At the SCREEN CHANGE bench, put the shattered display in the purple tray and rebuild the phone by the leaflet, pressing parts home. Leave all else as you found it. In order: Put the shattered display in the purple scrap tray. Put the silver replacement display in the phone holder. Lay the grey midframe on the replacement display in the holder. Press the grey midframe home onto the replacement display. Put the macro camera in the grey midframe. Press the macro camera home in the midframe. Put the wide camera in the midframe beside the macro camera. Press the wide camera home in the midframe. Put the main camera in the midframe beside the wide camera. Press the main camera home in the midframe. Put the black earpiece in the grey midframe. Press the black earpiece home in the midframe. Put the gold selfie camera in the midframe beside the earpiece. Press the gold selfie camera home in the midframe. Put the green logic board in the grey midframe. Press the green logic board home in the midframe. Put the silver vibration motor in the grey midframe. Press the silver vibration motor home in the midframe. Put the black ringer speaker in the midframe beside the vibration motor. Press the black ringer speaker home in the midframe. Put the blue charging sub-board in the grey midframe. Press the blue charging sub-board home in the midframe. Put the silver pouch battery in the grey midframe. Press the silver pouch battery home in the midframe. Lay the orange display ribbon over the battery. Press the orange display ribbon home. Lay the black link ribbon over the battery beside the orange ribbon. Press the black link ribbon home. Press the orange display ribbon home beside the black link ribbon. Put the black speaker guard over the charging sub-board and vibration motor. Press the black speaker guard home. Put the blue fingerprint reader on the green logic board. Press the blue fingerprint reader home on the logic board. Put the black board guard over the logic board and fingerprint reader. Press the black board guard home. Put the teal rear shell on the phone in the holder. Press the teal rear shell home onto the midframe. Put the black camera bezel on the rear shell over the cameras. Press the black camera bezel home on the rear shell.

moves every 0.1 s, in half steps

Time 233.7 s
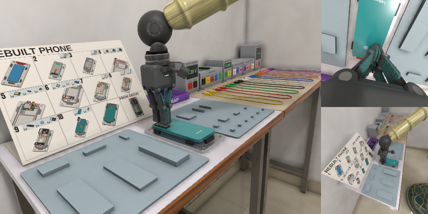C517 R497553401500600500430500429000e609454392

R531430467
R548440448500500500540e555462480
R558450440500500498540e563464481
R560456440498500498540
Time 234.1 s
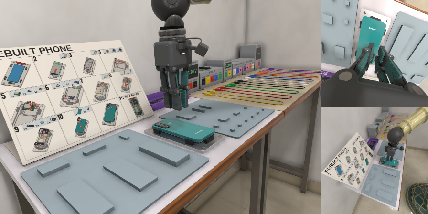C517 R506541392500600501430501429014e620445388

R552462444498500500540
R544468452500500500540
R536476463500500498535
R525482475e524492495
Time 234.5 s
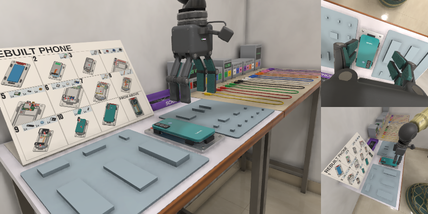C517 R517534381500600501430501429090e631439383

R515490485
R508494492
R504496494
R502496494
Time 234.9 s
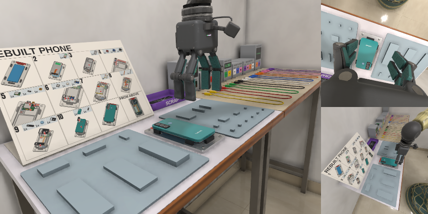C517 R519532379500600501430501429090e634438383

hold
hold
hold
hold
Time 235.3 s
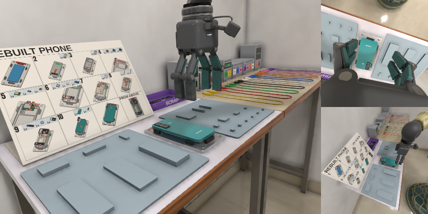C517 R519532379500600500430501429090e634438382

hold
hold
hold
hold
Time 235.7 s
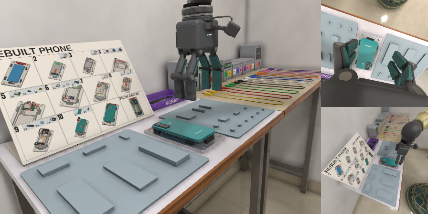C517 R519532379500600500430501429090e634438382

done
